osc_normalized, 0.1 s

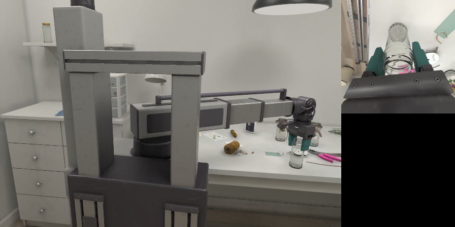R 406 -566 4, 0 0 -100, 85 53 0, 54. Base. Camera -682 -181 397, 95 17 -25, 18 -98 1

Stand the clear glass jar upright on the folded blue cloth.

[0.000, -0.001, 0.025, 0.000, 0.000, 0.000, 0.06, 0.000, 0.000, 0.000]
